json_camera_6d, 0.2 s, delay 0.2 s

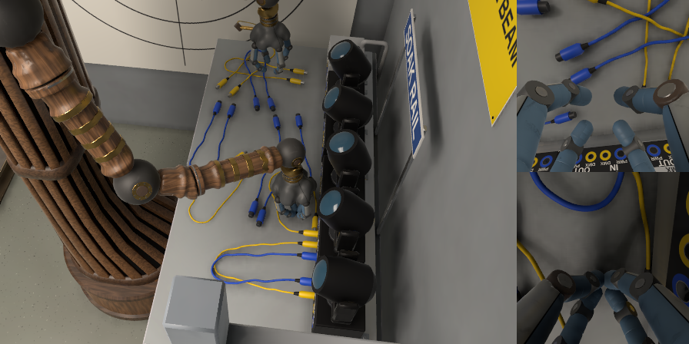R 120 119 1578, 12 60 79, 53 63 -56, 8, tips 0 -10 179, 11 3 181, 0 17 179, -15 0 180. L 47 -377 1759, 7 59 80, -48 -69 55, 43, tips 0 32 179, 31 0 178, 0 -31 178, -31 0 179. Base. Camera 1391, 2 -57 -82
{"right": {"position": [0.120, 0.119, 1.578], "rotation": [0.838, -0.486, 0.247, 0.532, 0.631, -0.564], "gripper": 0.008, "thumb": [0.000, -0.010, 0.179], "index": [0.011, 0.003, 0.181], "middle": [0.000, 0.017, 0.179], "ring": [-0.015, 0.000, 0.180]}, "left": {"position": [0.047, -0.377, 1.759], "rotation": [-0.876, 0.422, -0.234, -0.477, -0.687, 0.548], "gripper": 0.043, "thumb": [0.000, 0.032, 0.179], "index": [0.031, 0.000, 0.178], "middle": [0.000, -0.031, 0.178], "ring": [-0.031, 0.000, 0.179]}, "base": [0.000, 0.000, 0.000]}

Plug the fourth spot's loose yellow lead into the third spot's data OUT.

{"right": {"position": [0.120, 0.119, 1.578], "rotation": [0.838, -0.487, 0.247, 0.534, 0.633, -0.561], "gripper": 0.000, "thumb": [0.000, -0.007, 0.178], "index": [0.008, 0.002, 0.179], "middle": [0.000, 0.009, 0.179], "ring": [-0.006, 0.000, 0.179]}, "left": {"position": [0.047, -0.376, 1.759], "rotation": [-0.876, 0.422, -0.233, -0.477, -0.688, 0.547], "gripper": 0.043, "thumb": [0.000, 0.032, 0.179], "index": [0.032, 0.000, 0.179], "middle": [0.000, -0.032, 0.179], "ring": [-0.032, 0.000, 0.179]}, "base": [0.000, 0.000, 0.000]}
